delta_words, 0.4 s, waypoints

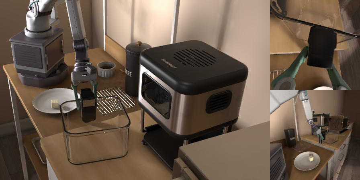R -146 675 1046, 13 82 -56, -97 0 -24, 35. Camera 1548, 2 50 87, 100 -4 0

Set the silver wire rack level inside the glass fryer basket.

R right 8 up 2 away 4 cw 2 close 10
